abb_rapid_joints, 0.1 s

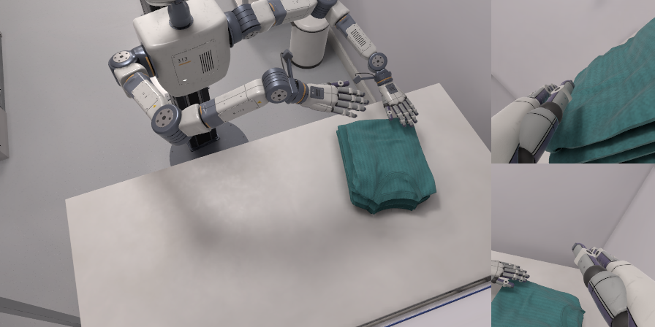R joints 100 -5 -69 67 86 -56 23, 545 263 383, -2 39 -92, 55 77 31, 30, tips 55 104 74, 27 144 97, 5 154 102, -18 145 97, -40 123 85. L joints -25 80 9 81 145 -16 -67, 542 608 59, 47 -3 -88, -88 8 -47, 30, tips 55 -104 75, 27 -143 97, 4 -153 102, -18 -145 97, -40 -123 85. Torso joints 639. Base. Camera 1057 -245 1333, -43 18 -89, 46 89 -4
T_ROB_R: MoveAbsJ [99.9,-4.7,-69.0,66.8,85.7,-56.0,22.6], vmax, fine, tool0;
T_ROB_R: g_MoveTo 29.6;
T_ROB_R: Set_thumb [55.4,104.1,74.0];
T_ROB_R: Set_index [26.9,143.5,96.6];
T_ROB_R: Set_middle [4.6,153.7,101.6];
T_ROB_R: Set_ring [-17.6,145.3,97.4];
T_ROB_R: Set_little [-40.2,122.8,85.3];
T_ROB_L: MoveAbsJ [-25.5,80.4,8.8,81.2,144.9,-15.8,-67.4], vmax, fine, tool0;
T_ROB_L: g_MoveTo 29.6;
T_ROB_L: Set_thumb [55.2,-103.7,74.8];
T_ROB_L: Set_index [26.8,-143.1,96.9];
T_ROB_L: Set_middle [4.3,-153.4,101.9];
T_ROB_L: Set_ring [-17.9,-145.2,97.3];
T_ROB_L: Set_little [-40.2,-123.3,84.9];
Set_torso [639.3];
Set_base [0.0,0.0,0.0];

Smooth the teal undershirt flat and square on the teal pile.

T_ROB_R: MoveAbsJ [99.9,-4.6,-69.0,66.8,85.7,-55.9,22.6], vmax, fine, tool0;
T_ROB_R: g_MoveTo 29.0;
T_ROB_R: Set_thumb [55.7,103.7,74.2];
T_ROB_R: Set_index [26.4,142.8,97.3];
T_ROB_R: Set_middle [4.8,153.2,102.2];
T_ROB_R: Set_ring [-17.5,145.3,97.5];
T_ROB_R: Set_little [-40.2,122.8,85.2];
T_ROB_L: MoveAbsJ [-26.2,81.4,8.7,82.3,144.9,-14.8,-66.2], vmax, fine, tool0;
T_ROB_L: g_MoveTo 29.1;
T_ROB_L: Set_thumb [55.2,-103.3,74.2];
T_ROB_L: Set_index [26.8,-143.0,97.0];
T_ROB_L: Set_middle [4.3,-153.3,102.0];
T_ROB_L: Set_ring [-17.5,-145.1,97.5];
T_ROB_L: Set_little [-40.1,-123.7,84.1];
